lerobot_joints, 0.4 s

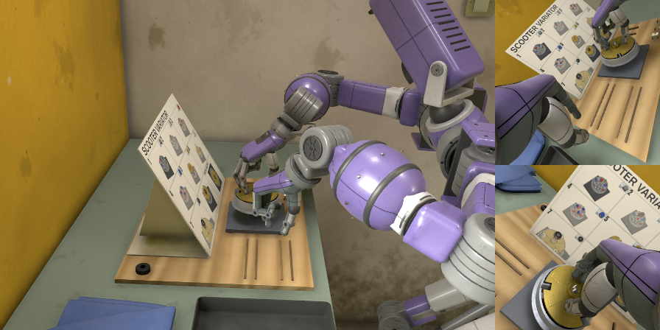R joints 128 33 -83 116 59 -83 70, 532 -15 103, 0 0 -100, 97 25 0, 36, tips 15 21 124, 23 72 126, 6 72 125, -10 41 61. L joints 131 79 -77 125 93 -67 13, 471 239 150, 0 0 -100, -82 57 0, 11, tips 15 -28 124, 15 -65 125, 7 -43 74, -10 -40 66. Torso joints 251. Base. Camera 441 1114 657, 9 -91 -40, -99 -11 2
{"right_j1.pos": 127.8, "right_j2.pos": 32.7, "right_j3.pos": -83.4, "right_j4.pos": 116.3, "right_j5.pos": 59.3, "right_j6.pos": -82.7, "right_j7.pos": 69.7, "right_grip.pos": 37, "right_thumb_x.pos": 15.1, "right_thumb_y.pos": 20.9, "right_thumb_z.pos": 124.5, "right_index_x.pos": 23.1, "right_index_y.pos": 71.9, "right_index_z.pos": 126.0, "right_middle_x.pos": 5.7, "right_middle_y.pos": 71.6, "right_middle_z.pos": 125.1, "right_ring_x.pos": -9.8, "right_ring_y.pos": 41.4, "right_ring_z.pos": 61.4, "left_j1.pos": 131.3, "left_j2.pos": 79.4, "left_j3.pos": -77.1, "left_j4.pos": 124.8, "left_j5.pos": 92.6, "left_j6.pos": -67.3, "left_j7.pos": 12.7, "left_grip.pos": 11, "left_thumb_x.pos": 15.2, "left_thumb_y.pos": -28.4, "left_thumb_z.pos": 124.3, "left_index_x.pos": 15.2, "left_index_y.pos": -64.8, "left_index_z.pos": 125.3, "left_middle_x.pos": 6.7, "left_middle_y.pos": -43.3, "left_middle_z.pos": 73.7, "left_ring_x.pos": -10.2, "left_ring_y.pos": -40.0, "left_ring_z.pos": 66.2, "t1.pos": 250.9, "forward.pos": 0.0, "left.pos": 0.0, "turn_left.pos": 0.0}

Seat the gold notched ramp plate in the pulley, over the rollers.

{"right_j1.pos": 128.3, "right_j2.pos": 32.7, "right_j3.pos": -82.9, "right_j4.pos": 116.1, "right_j5.pos": 60.1, "right_j6.pos": -83.1, "right_j7.pos": 69.4, "right_grip.pos": 37, "right_thumb_x.pos": 15.2, "right_thumb_y.pos": 21.0, "right_thumb_z.pos": 124.4, "right_index_x.pos": 23.1, "right_index_y.pos": 72.0, "right_index_z.pos": 125.9, "right_middle_x.pos": 6.6, "right_middle_y.pos": 72.2, "right_middle_z.pos": 125.1, "right_ring_x.pos": -9.8, "right_ring_y.pos": 40.5, "right_ring_z.pos": 66.2, "left_j1.pos": 131.3, "left_j2.pos": 79.4, "left_j3.pos": -77.1, "left_j4.pos": 124.9, "left_j5.pos": 92.6, "left_j6.pos": -67.3, "left_j7.pos": 12.7, "left_grip.pos": 11, "left_thumb_x.pos": 15.1, "left_thumb_y.pos": -28.3, "left_thumb_z.pos": 124.3, "left_index_x.pos": 15.0, "left_index_y.pos": -64.7, "left_index_z.pos": 125.3, "left_middle_x.pos": 6.7, "left_middle_y.pos": -43.5, "left_middle_z.pos": 73.8, "left_ring_x.pos": -10.2, "left_ring_y.pos": -40.0, "left_ring_z.pos": 66.3, "t1.pos": 250.9, "forward.pos": 0.0, "left.pos": 0.0, "turn_left.pos": 0.0}
